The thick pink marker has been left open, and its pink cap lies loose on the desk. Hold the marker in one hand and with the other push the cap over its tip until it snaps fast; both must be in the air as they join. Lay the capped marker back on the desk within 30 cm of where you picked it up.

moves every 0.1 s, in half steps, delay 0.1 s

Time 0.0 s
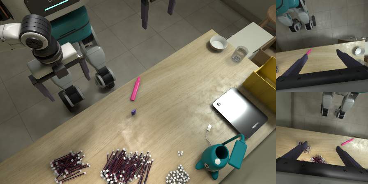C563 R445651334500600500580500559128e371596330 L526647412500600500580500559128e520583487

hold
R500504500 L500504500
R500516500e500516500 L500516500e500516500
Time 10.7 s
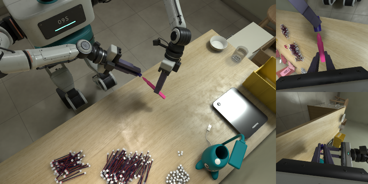C563 R507688373582557495556421524012e393620339 L527697354474588460541547578022e528626453

R519508484e513492512
R520510483e512502505
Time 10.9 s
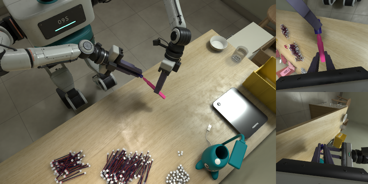C563 R508688372582558494557422525012e394620340 L527697354474588460541547578022e528626453

R520510483
R519510484
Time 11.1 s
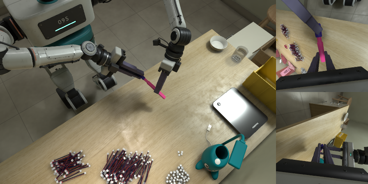C563 R511690369581558494557422525012e396620341 L527697354474588460541547578022e528626453

R517510485
R517508485
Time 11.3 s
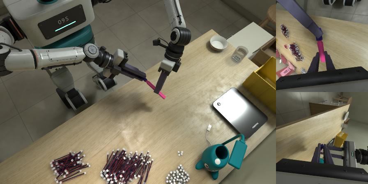C563 R513691368581558494557422525012e397621341 L527697354474588460541547578022e528626453

R516508487
R517508485
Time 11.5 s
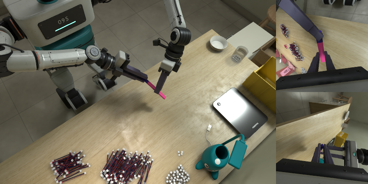C563 R515691367581558495557422526012e398622341 L528697354475588460541547578022e528626453

R516510483
R515508481
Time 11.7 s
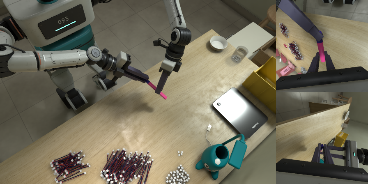C563 R516692366582558495557422526012e398623341 L529698354476588459541547578022e528626453

R513508482
R513508482
